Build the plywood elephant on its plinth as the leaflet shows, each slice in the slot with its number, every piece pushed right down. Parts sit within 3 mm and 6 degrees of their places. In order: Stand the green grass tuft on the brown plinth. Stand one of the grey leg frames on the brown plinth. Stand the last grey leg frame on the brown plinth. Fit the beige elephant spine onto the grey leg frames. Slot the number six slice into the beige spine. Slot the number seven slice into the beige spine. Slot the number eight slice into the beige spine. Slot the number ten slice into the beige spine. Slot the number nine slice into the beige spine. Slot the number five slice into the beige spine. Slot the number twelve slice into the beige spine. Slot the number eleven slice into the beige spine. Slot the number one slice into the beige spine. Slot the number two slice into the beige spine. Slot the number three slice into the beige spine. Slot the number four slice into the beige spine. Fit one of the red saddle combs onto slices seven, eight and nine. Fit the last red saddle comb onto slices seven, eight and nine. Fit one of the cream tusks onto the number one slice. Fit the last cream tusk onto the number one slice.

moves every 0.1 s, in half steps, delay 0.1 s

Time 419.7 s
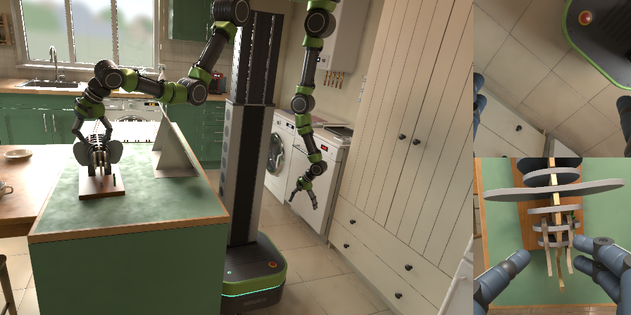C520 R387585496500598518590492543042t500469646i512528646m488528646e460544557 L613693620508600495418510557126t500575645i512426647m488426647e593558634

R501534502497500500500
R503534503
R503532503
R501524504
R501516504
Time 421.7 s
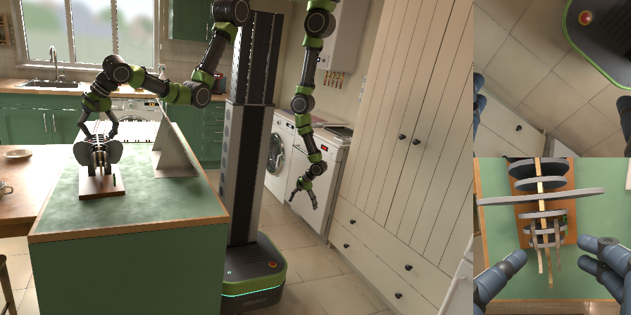C520 R394577502496599513590498543049t500466646i512533646m488533646e466549563 L613693620508600495419510557126t500575645i512426647m488426647e593558634

R576432572489500512500
R576432572491500511500
R569438567491500511500
R560444559492500509500
R548456548494502508500
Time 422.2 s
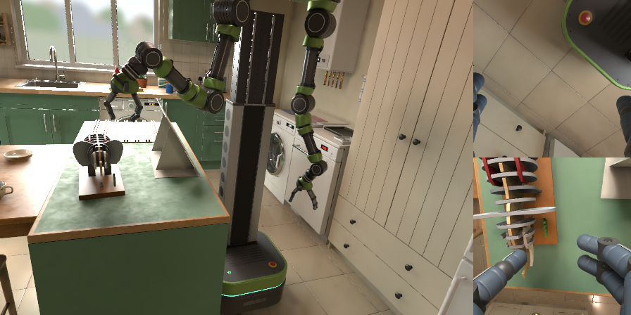C520 R409563515487599504590509543049t500466646i512533646m488533646e479555576 L613693620508600495418510557126t500575645i512426647m488426647e593558634

R535468536497502505500
R521482522
R509492511500500500500
hold
R501498502
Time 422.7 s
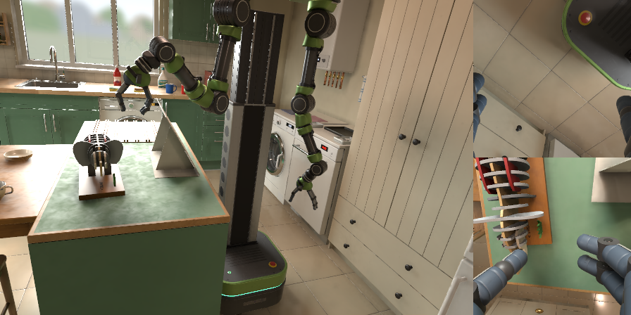C520 R413559520485599503590512542049t500466646i512533646m488533646e482556580 L613693620508600495418510557126t500575645i512426647m488426647e593558634

hold
hold
hold
hold
hold
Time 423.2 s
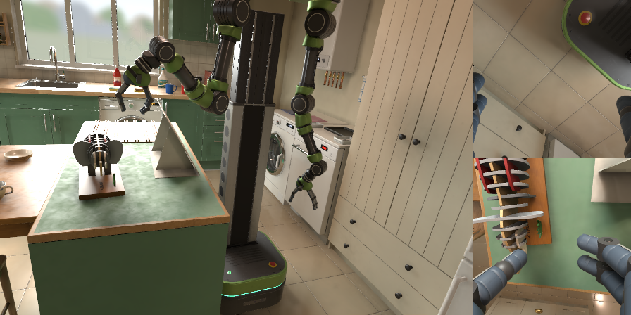C520 R413559520485599503590512542049t500466646i512533646m488533646e482556579 L613693620508600495418510557126t500575645i512426647m488426647e593558634

hold
hold
hold
hold
hold
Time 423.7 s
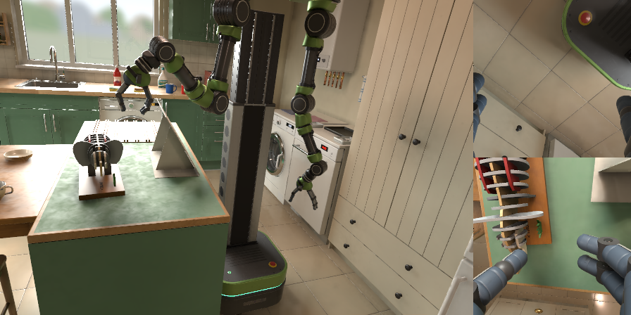C520 R413559520485599503590512542049t500466646i512533646m488533646e482556579 L613693620508600495418510557126t500575645i512426647m488426647e593558634

done
